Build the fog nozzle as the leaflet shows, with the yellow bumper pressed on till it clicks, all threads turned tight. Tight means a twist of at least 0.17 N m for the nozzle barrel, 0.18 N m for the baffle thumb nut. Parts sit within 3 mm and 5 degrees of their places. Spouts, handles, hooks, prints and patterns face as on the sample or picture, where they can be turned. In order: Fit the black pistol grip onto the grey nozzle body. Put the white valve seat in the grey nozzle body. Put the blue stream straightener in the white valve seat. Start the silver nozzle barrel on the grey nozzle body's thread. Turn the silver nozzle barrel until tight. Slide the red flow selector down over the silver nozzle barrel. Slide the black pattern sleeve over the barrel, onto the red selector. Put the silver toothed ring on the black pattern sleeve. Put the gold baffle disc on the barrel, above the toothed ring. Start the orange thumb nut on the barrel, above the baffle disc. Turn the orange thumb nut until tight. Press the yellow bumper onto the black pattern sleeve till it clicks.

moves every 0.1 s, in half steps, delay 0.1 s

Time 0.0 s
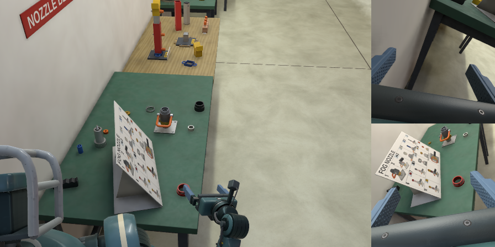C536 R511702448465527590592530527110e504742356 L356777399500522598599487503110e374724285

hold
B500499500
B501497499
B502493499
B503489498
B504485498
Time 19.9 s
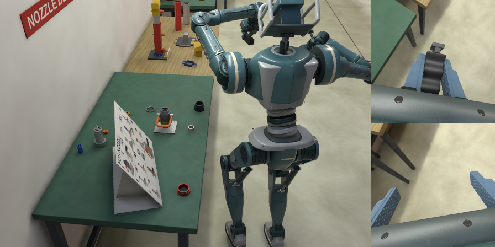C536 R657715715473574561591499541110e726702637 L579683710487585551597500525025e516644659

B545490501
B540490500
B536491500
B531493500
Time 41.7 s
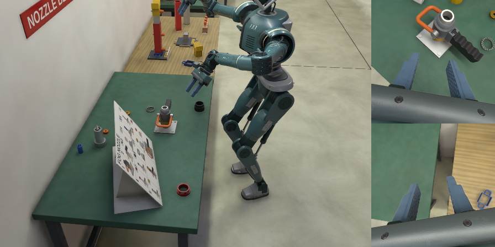C536 R488672776448585490480500598042e539682828 L503724629442576470454500589044e578664588

Re500488500 L548492512500490498500
L522496507
hold
L502502500
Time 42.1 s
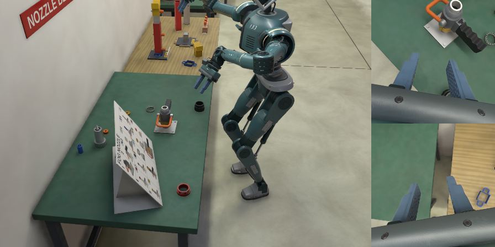C536 R488670777448585490482500598042e538678828 L512723632444576467449500586044e580663587

hold
hold
R500510500e500510500 L500510500e500506502
R500526500e500526500 L500526500e500522502
R500542500e500542500 L500542500e500540500
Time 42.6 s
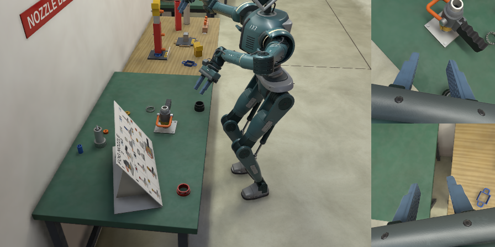C536 R488671776448585490482500598042e539679828 L512724632445577467449500586044e580664587

R500552500e504548502 L498552500e498548500
R500554500e504548504 L498554500e496548500
R500546500e502544502 L500546500e498542500
R500534500e500534500 L500534500e500534500
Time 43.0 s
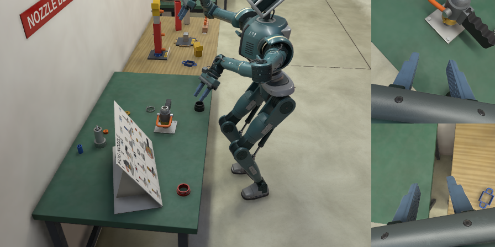C536 R488682777448585490482500598042e539688828 L512735632445577467449500586044e579673587

R500520500e494528496 L502520500e504528500
hold
R500500500 L500500500
hold
